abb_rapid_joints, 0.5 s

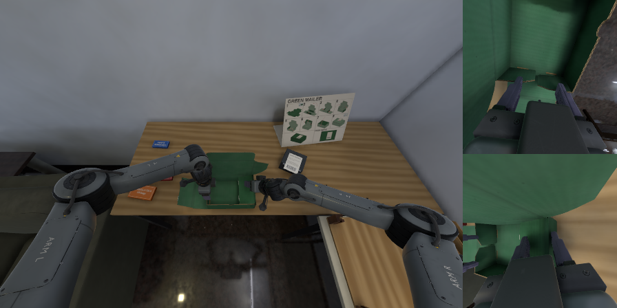R joints 61 42 -95 98 -29 -28 119, 530 -100 81, 45 36 -82, 18 -93 -31, 46. L joints 75 22 -100 81 -72 -11 60, 493 117 85, -1 0 -100, -100 -2 1, 69. Torso joints 488. Base. Head 0 57. Camera 230 0 828, 54 0 -84, 0 -100 0
T_ROB_R: MoveAbsJ [61.2,41.6,-95.0,98.1,-29.0,-27.6,119.2], vmax, fine, tool0;
T_ROB_R: g_MoveTo 45.8;
T_ROB_L: MoveAbsJ [75.2,22.4,-100.3,81.1,-72.2,-10.5,59.5], vmax, fine, tool0;
T_ROB_L: g_MoveTo 69.0;
Set_torso [487.7];
Set_base [0.0,0.0,0.0];
Set_head [0.1,57.3];

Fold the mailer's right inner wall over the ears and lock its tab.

T_ROB_R: MoveAbsJ [59.7,30.3,-94.3,93.3,-44.6,-49.2,131.7], vmax, fine, tool0;
T_ROB_R: g_MoveTo 26.5;
T_ROB_L: MoveAbsJ [74.5,22.6,-100.8,81.0,-71.1,-11.3,59.2], vmax, fine, tool0;
T_ROB_L: g_MoveTo 69.4;
Set_torso [486.6];
Set_base [0.1,0.0,0.0];
Set_head [0.2,57.3];
